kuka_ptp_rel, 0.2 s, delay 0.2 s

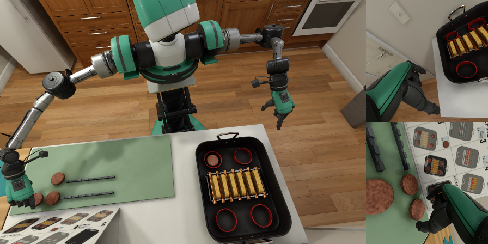R joints 67 82 -69 52 117 -41 -74, 500 -725 48, 18 -40 -90, 93 36 2, 42, tips 15 8 124, 15 85 125, 6 43 74, -10 40 66, -21 39 59. L joints 86 87 -62 122 72 -78 46, 469 351 200, 0 0 -100, -98 -17 0, 63, tips 15 7 124, 15 -100 126, 6 -43 74, -10 -41 66, -21 -39 59. Torso joints 245. Base. Camera 763 -100 846, -50 11 -86, 25 97 -2

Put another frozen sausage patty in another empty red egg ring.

R: PTP_REL {A1 -0.76, A2 -0.48, A3 0.02, A4 -0.52, A5 0.82, A6 0.63, A7 -0.74}
R: GRIP(41.1)
L: PTP_REL {A1 0.01, A2 0.10, A3 0.02, A4 0.08, A5 0.04, A6 0.03, A7 0.00}
L: GRIP(62.6)
